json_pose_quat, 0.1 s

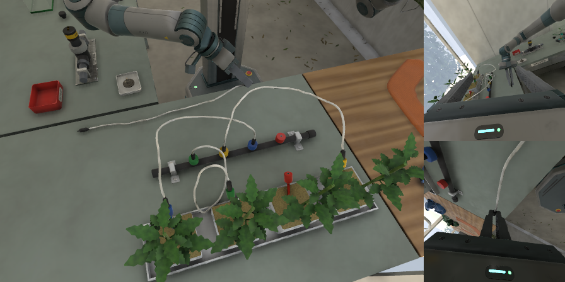R 552 -188 85, 21 62 -76, -95 -7 -32, 10. L 563 40 355, 6 -98 -19, -95 0 -31, 128. Camera 1051 -489 676, -47 17 -87, 33 94 1
{"right": {"position": [0.552, -0.188, 0.085], "rotation": [0.326, -0.721, 0.598, 0.128], "gripper": 0.010}, "left": {"position": [0.563, 0.040, 0.355], "rotation": [0.357, 0.472, -0.610, 0.527], "gripper": 0.128}}

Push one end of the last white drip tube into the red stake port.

{"right": {"position": [0.562, -0.191, 0.114], "rotation": [0.344, -0.760, 0.548, 0.055], "gripper": 0.000}, "left": {"rotation": [0.357, 0.471, -0.610, 0.528]}}
